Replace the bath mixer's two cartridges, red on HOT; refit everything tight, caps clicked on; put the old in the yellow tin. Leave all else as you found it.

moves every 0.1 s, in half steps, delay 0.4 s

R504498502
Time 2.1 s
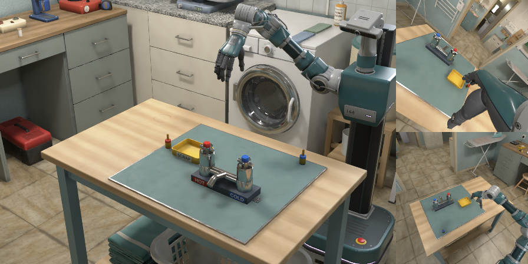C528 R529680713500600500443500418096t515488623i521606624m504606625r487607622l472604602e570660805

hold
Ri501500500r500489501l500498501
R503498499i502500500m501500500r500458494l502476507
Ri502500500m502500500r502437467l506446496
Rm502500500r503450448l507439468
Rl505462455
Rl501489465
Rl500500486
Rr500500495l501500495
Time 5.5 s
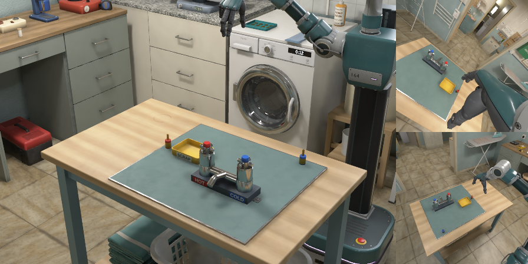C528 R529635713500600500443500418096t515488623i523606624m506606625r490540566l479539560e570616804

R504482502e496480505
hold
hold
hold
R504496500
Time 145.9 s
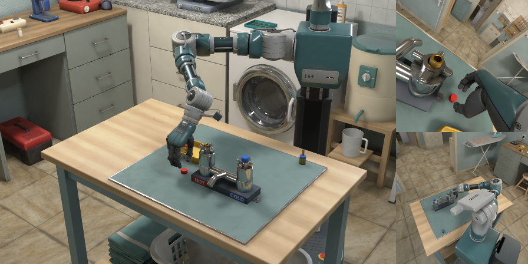C528 R483733645500600500433500426033t515523624i524571625m507571625r490541566l478539559e484661742

R506526501
R504532500t500502500i500498500m500498500
R504532500t500503500i500500501m500499500
R504524502t500508499i500498500m500497499r500500498l501500498
Rt500501500i500501500m499500500r500499500l501500500
Ri500498500m500499500
R502498501i500499500r500500501l500500501
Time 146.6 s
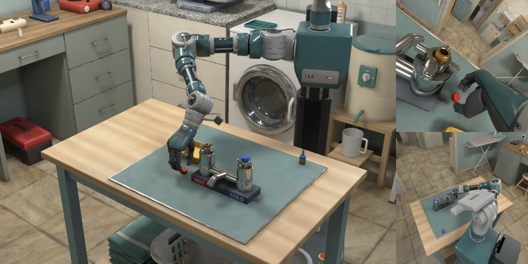C528 R483739644500600501433500426032t515524624i524570625m507570625r490541566l478539559e484662740

Rt500504500i500495500m500496500
Ri500495500m500496500
Ri500495500m500496500
Rt500504500i500495500m500496500
Rt500499500i500495500m500496500
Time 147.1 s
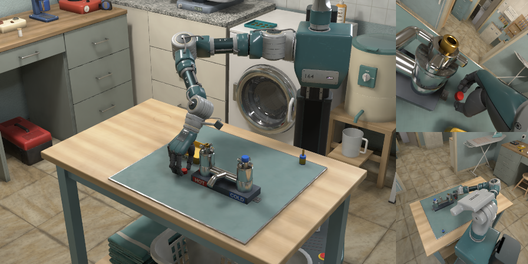C528 R483741645500600500433500426028t515526624i524569625m507569625r490540566l479539559e484662740

Ri500500499m500498500
Rt500505498i499498499r500500499
Rt501511497i499497499m500499499r500500497l500500498
Rt501512497i499495499m500498498l501500497
Rt501509498m500496498r500500497
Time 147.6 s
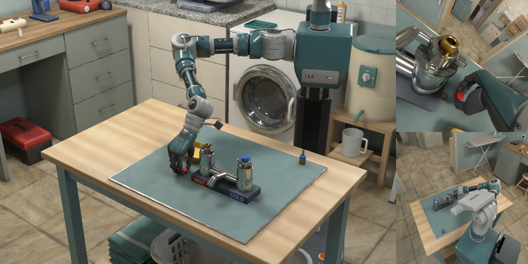C528 R483741644500600500433500426020t515528625i524562626m506563625r490540566l479539559e484662739

Ri499494498r500500497l501501497
Rt500508498r500500497
Rr500500497l500500498
Rr500500497l500500498
hold
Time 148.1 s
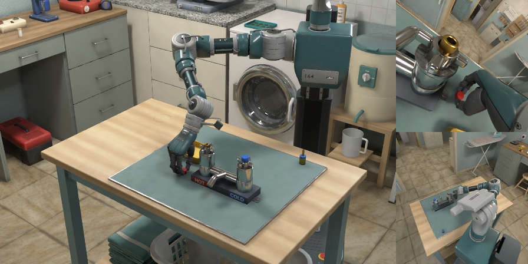C528 R483741645500600500433500426017t515531624i524563625m507563625r490540562l479539556e484662739

Rt501509498r500501498l500501498
R504488502
R504474502498502499500
R504448502498512499500r499501499l500501499
R504426502500522500500
R504406500499528502500
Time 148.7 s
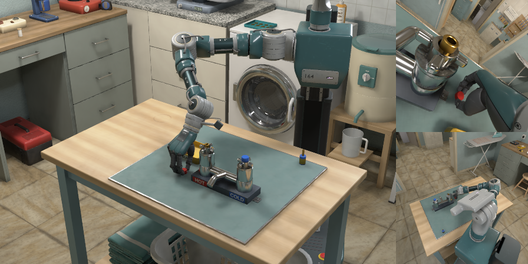C528 R483741645500600500433500426017t515531624i523563625m507563625r490540558l479540553e484662739

R510398498500532500500r500501499
R522398490500534500500
R538402480502534501500e504462444
R554410470502534501500e507456424
R563414465502534501500e512450417
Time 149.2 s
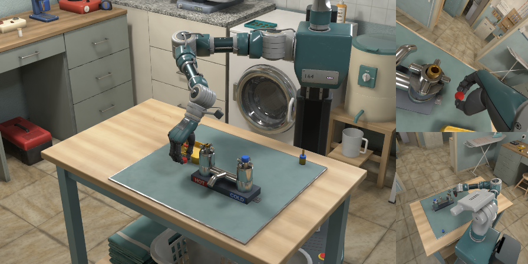C528 R484727645500600499424500435017t515531624i523563625m507563625r490541557l478542552e484661741

R564424466503534499500e516458417
R559428468500532500500
R549448476500528500500
R534474485500522500500
R519506493502518501500
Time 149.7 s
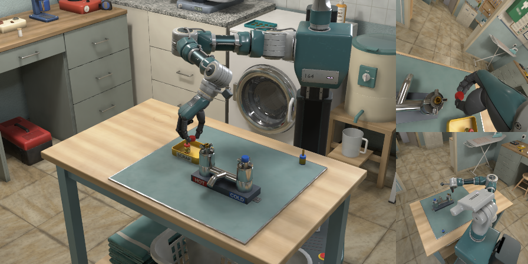C528 R494702638500600500407500462017t515531624i523563625m507563625r490542556l478542551e486650723

R511528496500516500500
R505536498500510500500
R504528502500506500500
R503516504
hold
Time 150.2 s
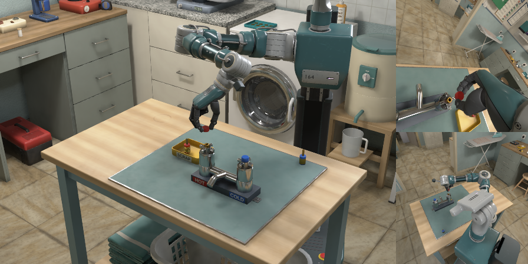C528 R503695633500600500402500483017t515531624i523563625m507563625r490542556l478542551e489646711

hold
hold
hold
hold
hold
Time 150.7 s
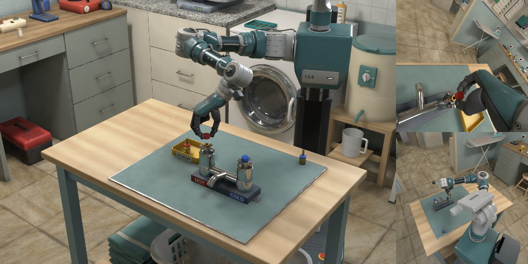C528 R503700633500600500401500486017t515531624i523563625m507563625r490542556l478542551e489648710

R502500501
R504506500
R504510500t502510497r500501499
R504510500
R504508502
R504508502
R502510501
R502510501
R502508501
R503508504
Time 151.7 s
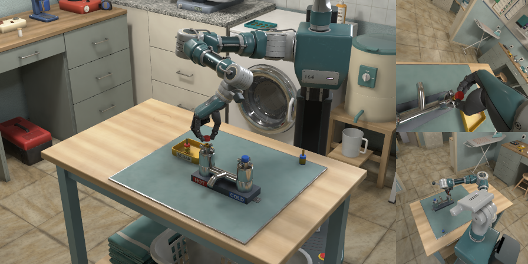C528 R503703633500600500401500486017t516531624i524563625m507563625r490543556l478542551e489649710

R503508504
R504510502
R502510501
R502510501
hold
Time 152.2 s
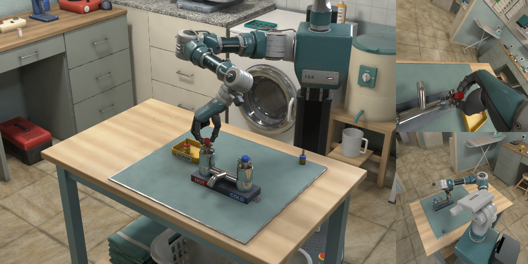C528 R503705633500600500401500486017t516531624i524563625m507563625r490543556l478542551e489650710

R502504501t500509498m499497499
hold
hold
hold
Rt500505499i500497500m500498500
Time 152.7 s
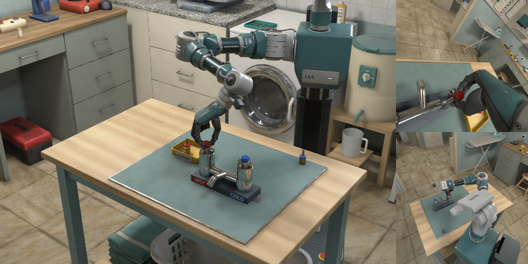C528 R503708633500600500401500486017t516531624i524563625m506563625r490543556l478542551e489651710

Rt501500500i500501500m501500500
Rt500499500m500501500
Rt500498500i500502500m500502500
Rt500498500i500502500m500503500
Rt500498500i500503500m500503500
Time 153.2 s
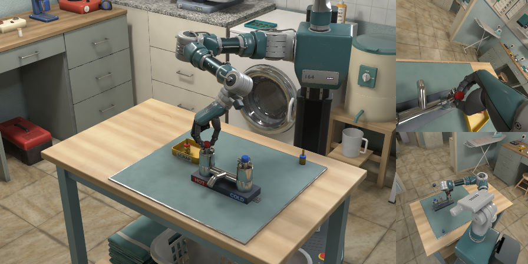C528 R503708633500600500401500486018t515530624i524563625m506563625r490543556l478542551e489651710

Rt500497500i500503500r500499501l500499501
Rm500502500r500499502l500498504
Ri500502500r500498506l500499503
Rr500499504l501498503
R504494502r500497504l501499504
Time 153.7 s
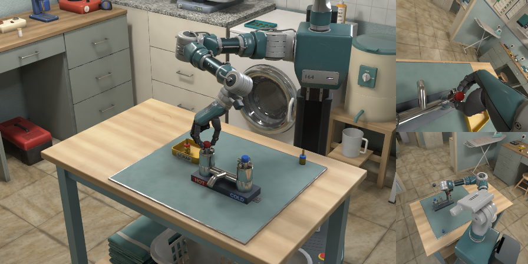C528 R503708633500600500401500486024t515527624i524566625m506567625r490543556l478542551e489651709

R504486502r500498503l501499504
R503478504r500499503l500501503
R503476504l500500502
R503482504r500501501
R503490504r500501501
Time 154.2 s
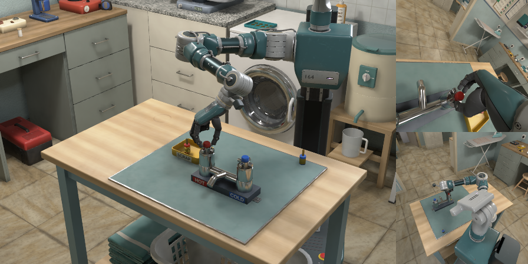C528 R503707633500600500401500486028t515525624i524569625m506568625r490539562l479539557e489651709

Rr500501501
Rr500501501
Rt500505500i500496500m500496500
hold
Rt500505500i500495500m500496500
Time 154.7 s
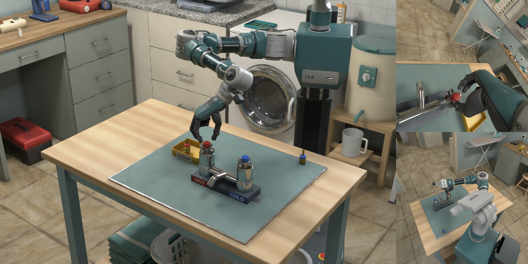C528 R503703633500600500401500486028t515525624i524569625m506568625r490540565l479539559e489650710

Rt500504500i500495500m500496500
Rt500504500i500495500m500496500
Rt500504500i500495500m500496500
Rt500504500i500495500m501496500
Rt500504500i500495500m501496500
Rt500504500i500495500m500495500
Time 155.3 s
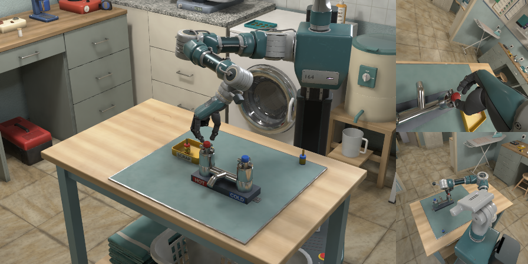C528 R503703633500600500401500486017t515531624i524563625m506564625r490540566l479539560e489650710

Rt500504500i500495500m500495500
Rt500504500i500495500m500495500
Rt500505500m500495500
R502502501t500502499m500499499
R502506501t501508497i499495498m499497498r500500499l500500499
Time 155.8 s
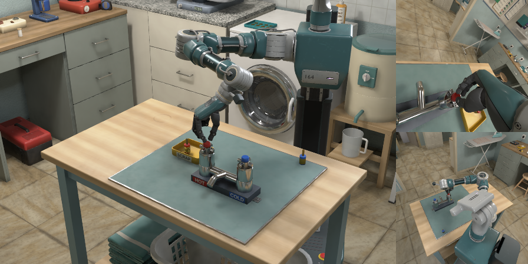C528 R503703633500600500401500486003t515538624i524555626m506556625r490540566l479539560e489650710

R502512501t501513495i498493497m499494497r500500497l501500497e500498500
R504518502t501511497i498494498m500495499
R504520502t501503499i499499499m500499500r500500497l501501497
R503526504t501507498i499496499m500497499r500500497l500500497
R501532503t502513495i498494497m499495497l500500498
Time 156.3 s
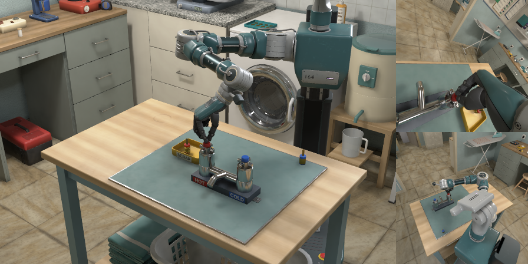C528 R503704633500600500401500486000t515542624i524551626m506552624r490540565l478539559e489650710

R501534503r500500497l500500498
R501536503l501501498
R501536503r500501497
hold
Rm500495498r499501498l500501499
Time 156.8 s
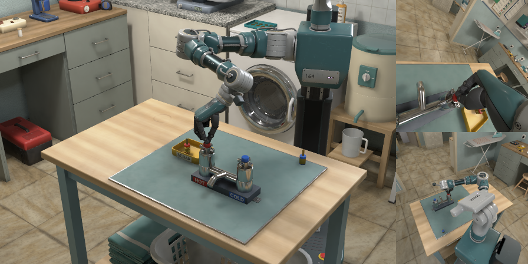C528 R503705633499600498401499486000t515543624i523549625m506550624r491540561l479539555e489650710

hold
R501534503
R501522503r500501499l500501499
R501506503i499494498
R503480504t502505497i500500499m501502499r500500501l500500501
R506450501t501490500i501512501m501513501r500499504l501497503
R523434489t500480501i500520500m500516500r500498508l501498507
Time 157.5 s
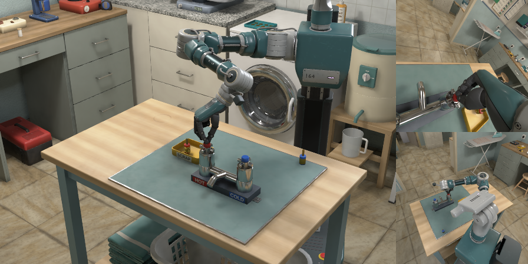C528 R503705633500600498401499486000t514543624i523550625m506550624r490542557l479541552e489650710

R542440476t500479502i500519501m500517501e518470466
R567460456t500487501i500511500l500500504e534470436
R584472438t500495500r500500502e549462419
R595480429m500502500r500500502l500500501e564454411
R595482429l500500501e572448417
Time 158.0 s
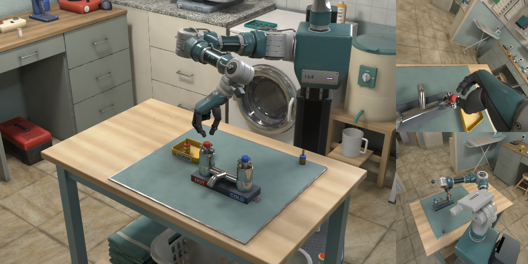C528 R506695631500600500401500486024t515527624i524567625m506566625r490540563l479539557e491646707

R585492440e567464427
R568504452e554488441
R545526470e532510460
R523544484e516522474
R509546495
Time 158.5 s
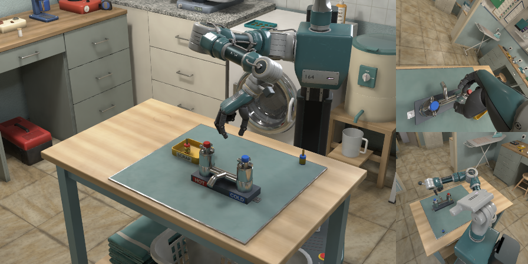C528 R525690615500600500401500487034t515523624i524571625m506571625r490540566l479539559e503637690

R504538500
R504520502
hold
hold
hold
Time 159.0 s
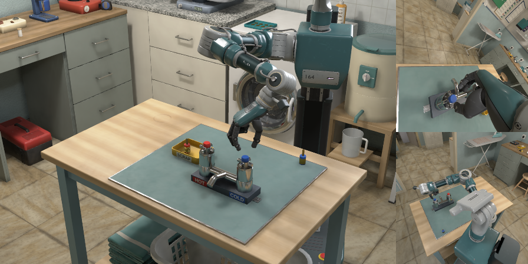C528 R533699609500600500401500487034t515522624i524571625m506571625r490540566l479539560e511639680

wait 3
R503504504501500503500
R503508504499500506500
R505516504498500514500
R505522503498500519500
R505528503499500517500
R504530502t500502500i500498500m500498500
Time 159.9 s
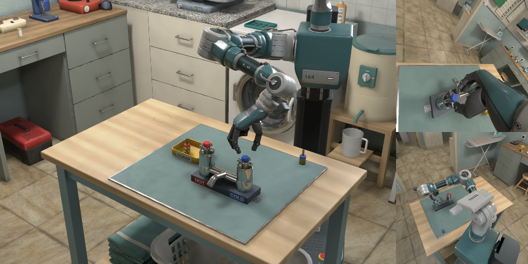C528 R533701610499600500401499486034t515522624i524571625m506571625r490540566l479539560e511639680

R503528504498500504500t500507499i499496499m500497499r500500499
R500524504t500502500i500498500m500498500r500501500
R501512503t500507498i500496499m500497499r500500499l500500499
R502504501t501515496i499492498m500493498r500500497l500500497
Rt500498501i500501501m500500501r500500501l501500500
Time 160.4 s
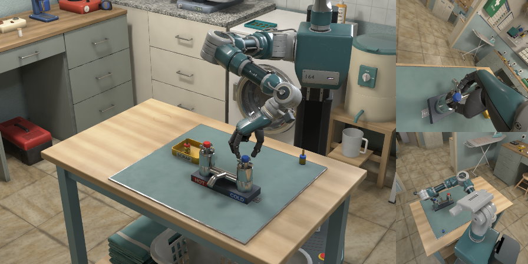C528 R533707610488599499402488487032t515523624i524570625m506570625r490540566l479539560e513642676

Rt500494501i500504501m500498501r500500501
Rt501502500i500500501
Rt501510498i500495499m500496499r500500499l500500499
Rt501512498m500496499r500500497l500500498
Rt500508498m500498499
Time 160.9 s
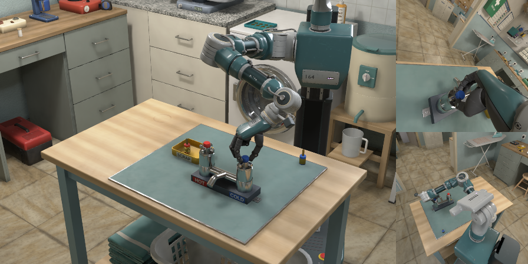C528 R533709610488599498402488486022t515529624i523566625m506566625r490540565l479539558e513643676

Rt500507498m500498499r500501498l500500498
Rt501508498i499496499m500497499
Rt501509498m500496499
Rt501511497i499496499r500500499
Rt501512497i500495499m500495499
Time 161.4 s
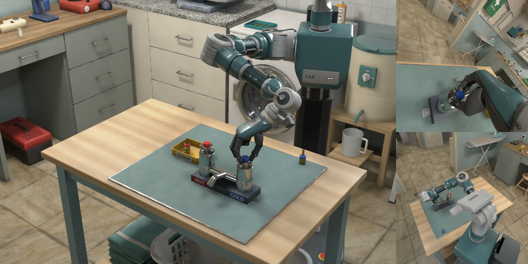C528 R533709610488599498402488486018t515531624i524564625m506564624r490540563l479539557e513643676

Rt501513496m500495498l500501499
Rt502515496i500494499m499494498
Rt502516495i499493498m499493497r499500499
R502500501t502517495
Rt502518494i499492497m500493497
Rt502519494m500492497r500501499
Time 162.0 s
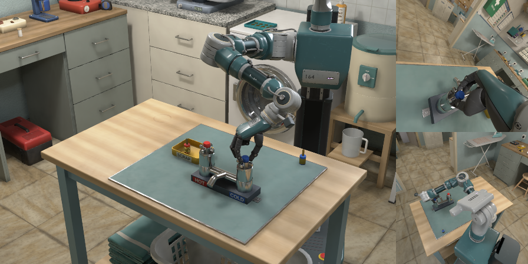C528 R533709610488599498402488487017t515531624i524563625m507563624r490541562l479540556e513643676

Rt502520493i499492497l501500499
Rt502521493i499491498m500491497
Rt502522492m500490496r500500499
Rt503523491i498491497
Rt503526491i498489497m499488495
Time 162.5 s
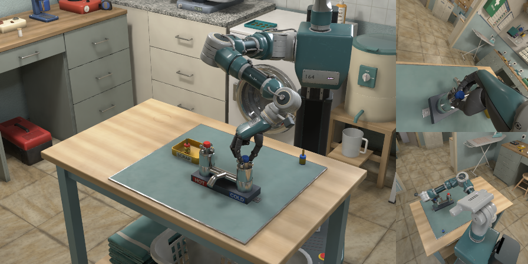C528 R533709610488599498402488487016t515531624i524562625m506562624r490541561l478540555e513643676

R502498501t503527490i498489496r500501499l500500499
R502492501t503528489i498488496m500487494
R501488503r500501498l500501499
R501486503t504529487i498487495m500486493l500501499
R502484501t504530487i497486495r500501498l500501498e501488503
Rt503528488i497487495m499487494r500501498
hold
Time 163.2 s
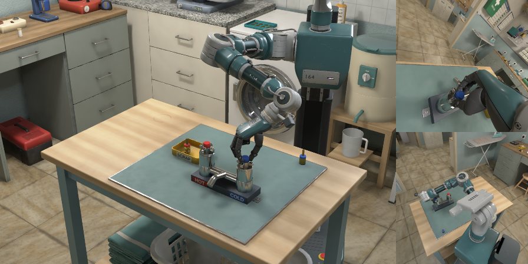C528 R533709610488599499402488486015t515532624i524562625m507562625r490542559l479541553e513643676

hold
hold
hold
hold
hold
R504500502
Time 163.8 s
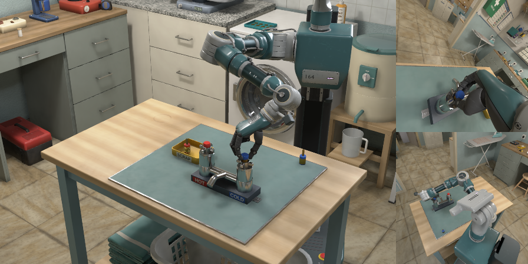C528 R533707610488599498402488486015t516532624i523562625m507562624r490543557l478542551e513641677

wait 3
R502486501t502523491i499489496m499490496r500500499l500500499
R502472501502500496500t501519493i499491497m499492497
R501458503501498489500t501517495i499493498m499493498
R504456506501496483500t501515495m500494498
R509470513501496483500t501513496i499494499
R519494522503496488500t500512496
R533526538503494495500t500511497i499494498m500494498
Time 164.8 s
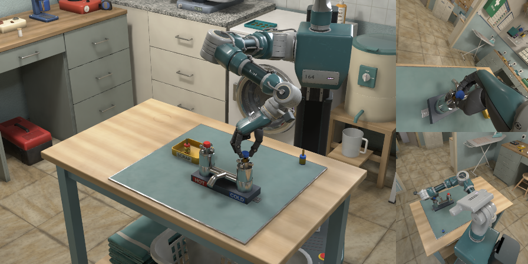C528 R533704610489599499402489486015t516532624i524563625m506562625r490543556l478542551e513640677

R544550552501492498500e492514503
R555570563500492500500i499495498m500495498e494520499
R556576564500492500500
R549588556500492500500t501511497i499496499
R536596541500490500500
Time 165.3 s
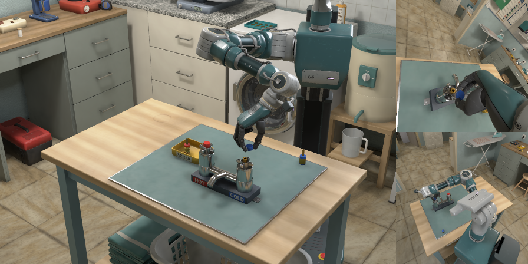C528 R539704617500600500402500481016t515531624i524563625m506562625r490543556l478542550e509640681

R520602523500492500500e506550483
R508596511500492500500e507544485
R503576504
R502554501500496500500
R502534501
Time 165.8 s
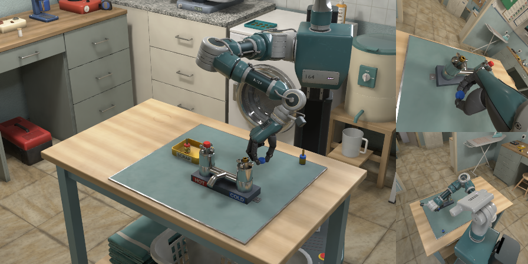C528 R549724628500600500403500474016t515532624i524563625m506563625r490543556l478542550e509648679

R502524501t500508498i499497499m500496499
R502514501t500503500i500499500m500499500
R502506501t500499500i500501500m500501500
Rt500499500i500501500m500501500
Rt500498500i500502500m500502500
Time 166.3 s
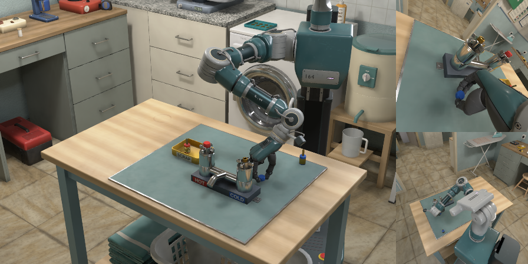C528 R549740628500600500404500471016t515532624i524563625m506563625r490543556l478542550e511656676

Rt500498500i500503500m500502500
R502500501t500494500i500505500m500506500r500499501l500499501
Rt500493500r500499502l501497503
Rt500493500m500503500r500498506l500499504
Rm500501500r500499504l501499503
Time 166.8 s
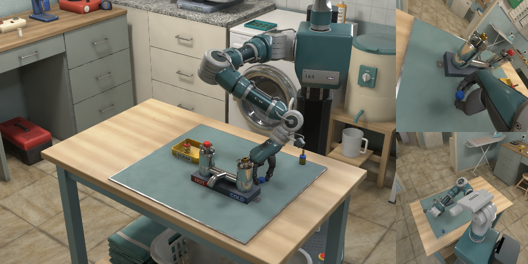C528 R549741628500600500404500471021t515529624i524566625m506565626r490543556l478542550e511658676

Rt500498500r500497504l501500505
R501500503t500501500m500501500r500498503
Rt500502500r500499503l500500503
Rl500500502
Rt500502500r500501502
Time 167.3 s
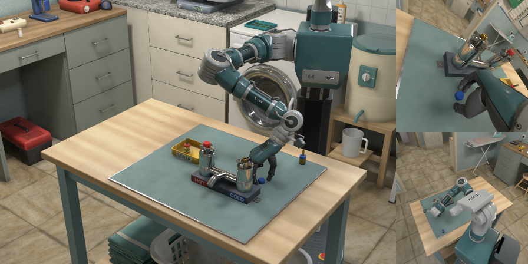C528 R549741628500600500404500471033t515522624i524569625m506570625r490541561l478539555e511658676

Rt500502500
R502494501
R502482501r500500501
R502458501t500495500i500506500m500505500
R504430502t500491500i500509500m500508500e490460513
R504406502e493446515
R504392502e494442517
